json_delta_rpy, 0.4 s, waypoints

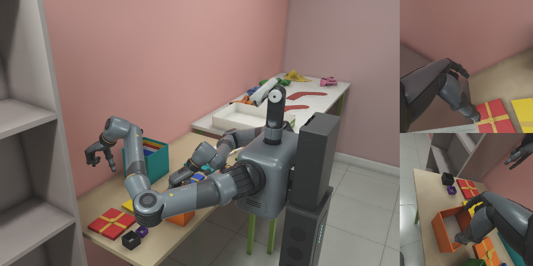R 374 140 854, 2 2 -100, 74 67 2, 43, tips 17 6 124, 27 87 125, 6 44 75, -13 40 67. L 640 301 993, 0 0 -100, -97 -23 0, 62, tips 14 14 121, 27 -85 126, 6 -44 75, -13 -40 67. Base. Camera -346 1114 1698, 49 -77 -42, -84 -54 1

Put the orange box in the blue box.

{"right": {"position": {"x": 0.7, "y": -0.2, "z": -14.8}, "rotation": {"roll": 0.0, "pitch": 0.0, "yaw": -0.3}, "grip": 0.45, "thumb": {"thumb_x": 0.1, "thumb_y": -0.3, "thumb_z": 0.0}, "index": {"index_x": 0.7, "index_y": 0.0, "index_z": 0.0}, "middle": {"middle_x": 0.0, "middle_y": 0.0, "middle_z": -0.3}, "ring": {"ring_x": 0.0, "ring_y": 0.0, "ring_z": -0.7}}, "left": {"position": {"x": 0.3, "y": -1.1, "z": -0.4}, "rotation": {"roll": 0.0, "pitch": -0.1, "yaw": -0.7}, "thumb": {"thumb_x": 0.8, "thumb_y": -0.5, "thumb_z": 0.3}, "index": {"index_x": 0.2, "index_y": -0.2, "index_z": 0.0}, "middle": {"middle_x": 0.0, "middle_y": 0.0, "middle_z": -0.6}, "ring": {"ring_x": 0.0, "ring_y": 0.0, "ring_z": 0.6}}, "base": {"forward": -0.2, "left": 0.0, "turn_left": 0.0}}
